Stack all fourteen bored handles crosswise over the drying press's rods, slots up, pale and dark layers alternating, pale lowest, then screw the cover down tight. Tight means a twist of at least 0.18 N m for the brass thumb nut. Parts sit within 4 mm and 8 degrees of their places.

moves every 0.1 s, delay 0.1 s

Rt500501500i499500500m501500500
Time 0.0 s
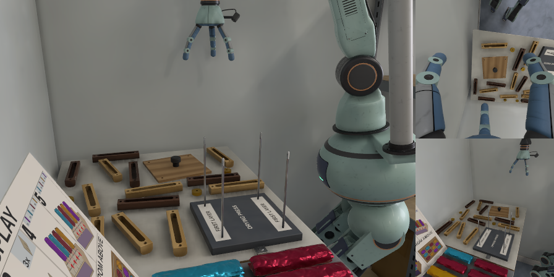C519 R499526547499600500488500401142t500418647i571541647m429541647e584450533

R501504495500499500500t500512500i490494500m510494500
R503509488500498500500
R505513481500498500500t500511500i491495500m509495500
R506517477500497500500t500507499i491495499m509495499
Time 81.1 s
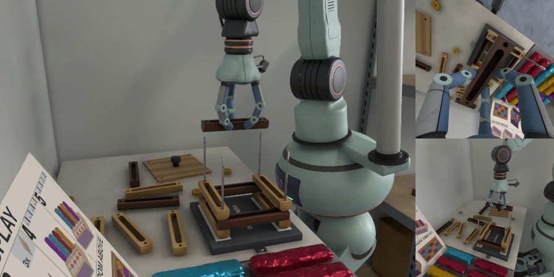C519 R515555445499600500528501404033t500475646i521513646m480513646e563447502

hold
hold
R498502505498500499500
R496504510496500499500
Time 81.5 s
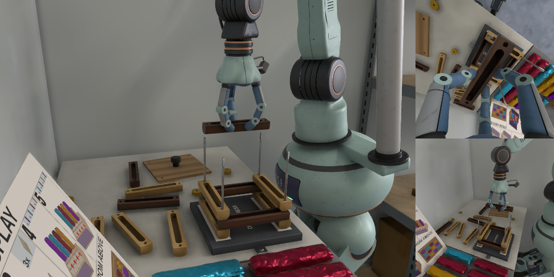C519 R516555445501600500528500404033t500475646i521513646m480513646e563447501

R496504511496500499500
R498503509497500499500
R499503505
R499504501
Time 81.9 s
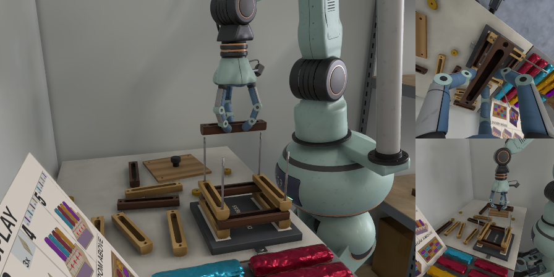C519 R514557449502600495528494404033t500475646i521513646m480513646e565446502

R500505500
R500505500
R500506500
R500509500
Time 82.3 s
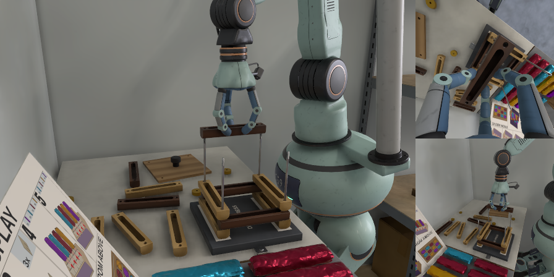C519 R514559449502600495528494404033t500475646i521513646m480513646e564446502

R500516500
R500524501
R500535501
R500542500
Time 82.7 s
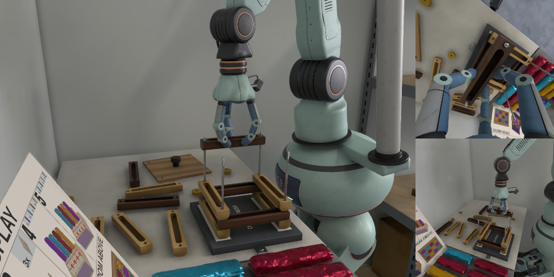C519 R514568449502600495528495404033t500475646i521513646m480513646e560447498

R500541500
R500533500
R501522501
R501512500
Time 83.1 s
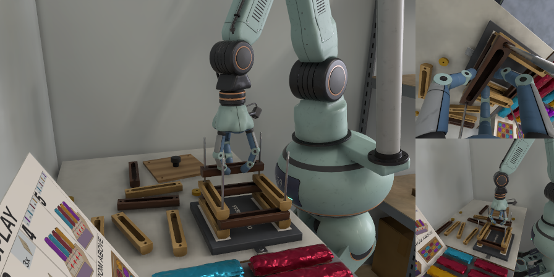C519 R514583449503600495528495404033t500475646i521513646m480513646e549450489

hold
R500501500
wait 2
Rt500502500i500499500m499499500
Rt500501500i500499500m499500500
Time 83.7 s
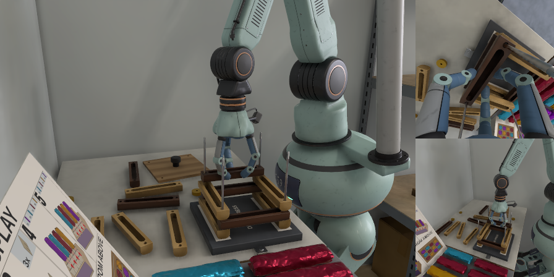C519 R514586449502600495528495404033t500475646i521513646m480513646e547451487

Rt500499500i501500500m499500500
R500498500t500498499i503501500m498501500
R500486500t500496499i505502500m496502500
R500472500t500491500i510504500m490504500
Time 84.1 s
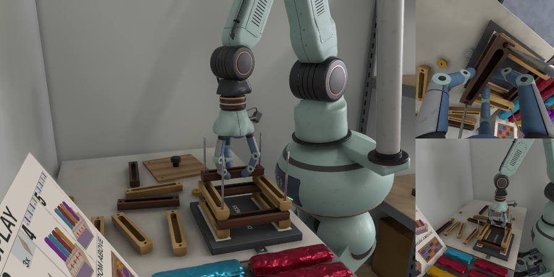C519 R514585449502600495528495404038t500472646i522515647m478515646e547451487

R500458500500498500500
R497450498500494500500t500495501i506502500
R488451494500488500500t500499500i502501500m498501500
R477457488501482501500
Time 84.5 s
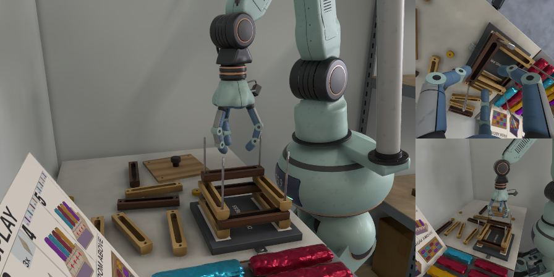C519 R513566449502600495534494406055t500464647i531518647m470518646e558447497

R463474481501479501500
R455493476500478501500
R451508474500478501500
R452516475500479501500
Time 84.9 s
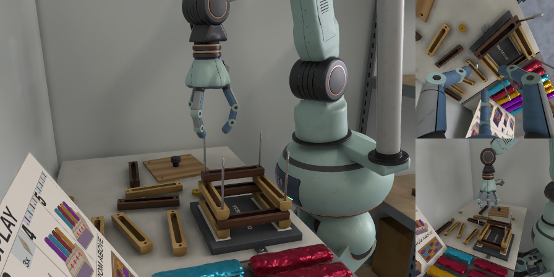C519 R497557440502600496562496421055t500464646i531518647m470518646e554449493

R452519476500479501500
R452521476500478502500
R452521475500478502500
R453521476500479501500
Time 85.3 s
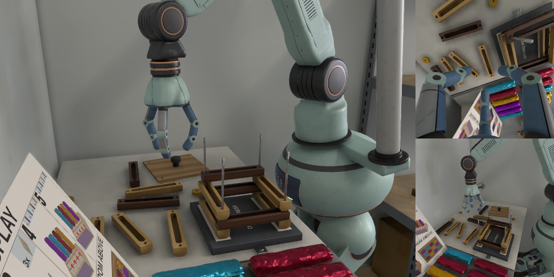C519 R477565429502600498583497445055t500464646i531518647m470518646e536457480

R453521476500479501500
R453521476499478502500
R452521475499478502500
R452521475500478502500
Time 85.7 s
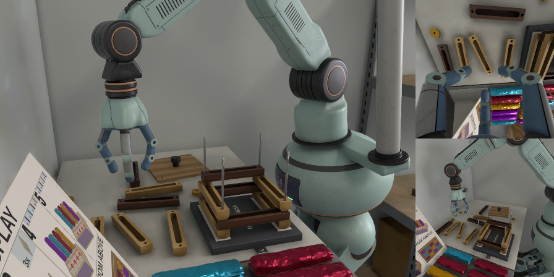C519 R457573418502600499597498475055t500464646i531518647m470518646e520471468

R453522476500479502500
R453524476500479501500
R460531480500479501500
R468538484500480501500
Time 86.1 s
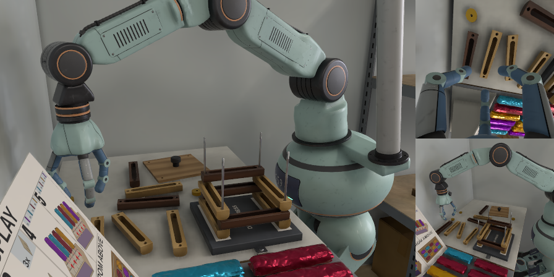C519 R437582408501600500600499506055t500464646i531518647m470518646e506494458

R482534491500486501500
R493527496499492501500
R498514499
R500506500500499501500
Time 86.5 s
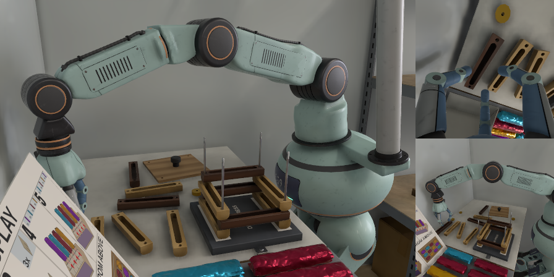C519 R431594404501600500597499524055t500464646i531518647m470518646e500513453

hold
hold
R500507500
R499515500
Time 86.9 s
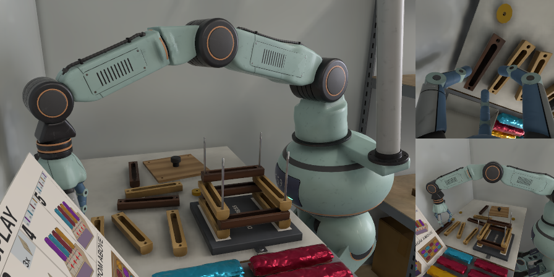C519 R431596404500600500597500524055t500464646i531518647m470518646e500513453

R499520500
R499519499
R499516500
R499510500
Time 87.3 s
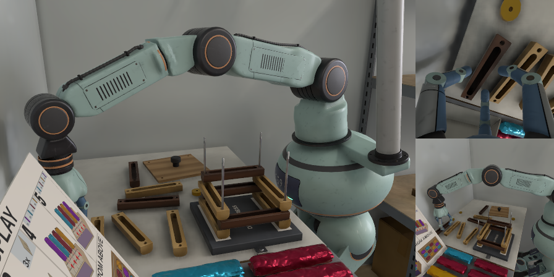C519 R430604404500600500597500524055t500464646i531518647m470518646e499517453

R500505500
hold
R500500500
hold
Rt500510500i492495500m509494500
Rt500513500i490494500
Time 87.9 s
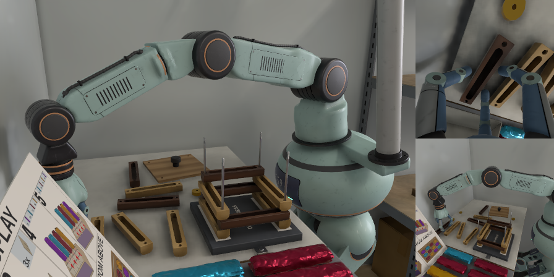C519 R430606404500600500597500524055t500464646i531518647m470518646e498519452

hold
Rt500507500
Rt500509499i495496499m505496500
Rt500511498i494494498m506494500
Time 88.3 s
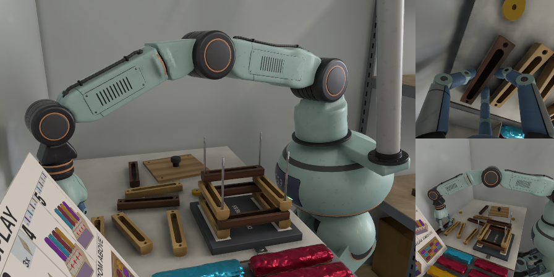C519 R430606404500600500597500524038t500474647i523515647m477515647e498519452

Rt500513496i494492497m507492499
Rt500515495i493489497m507489498
Rt500516493i494487496m507488496
Rt500517492i494486495m505487495
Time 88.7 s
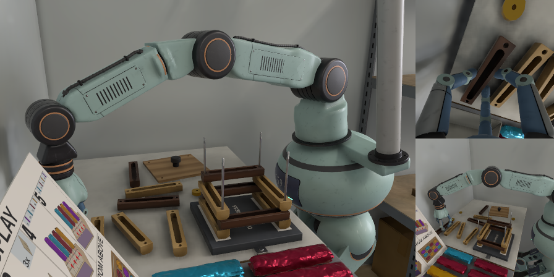C519 R430606404500600500597500524034t500476648i521514647m479514648e498519452

hold
hold
hold
R500488500
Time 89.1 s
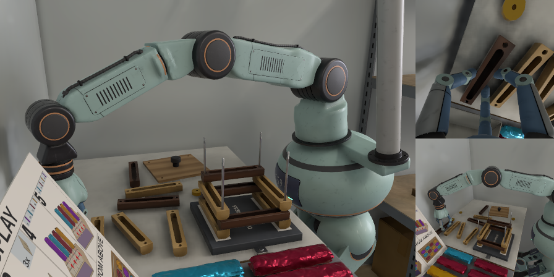C519 R430606404500600500597500524033t500475648i521513647m479513647e498519452

R502474500500501500500
R513466501500508500500
R526464501500515500500
R537468502500518500500
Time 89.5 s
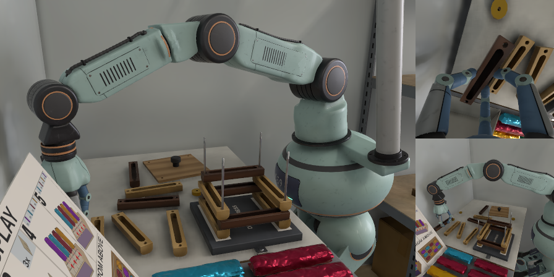C519 R434595404500600500599500516033t500475648i521513647m479513647e500511453

R543472503500519499500
R545474503501519499500
R546474503501520500500
R545475503500520500500
